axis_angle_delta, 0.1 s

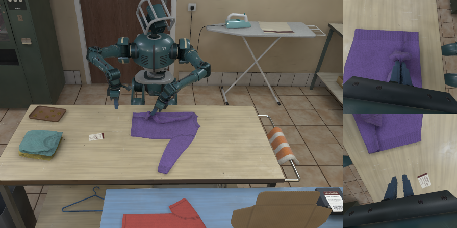R 574 -214 1007, 0 0 -100, 100 1 0, 15. L 532 -1 925, -10 -48 -87, -98 21 0, 4. Base. Camera 2067 26 2050, -80 5 -59, 3 100 3

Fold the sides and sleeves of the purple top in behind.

left position: 0.2 0.2 0.1; rotation: -0.98 0.19 0.11 9.4; gripper: 0.2
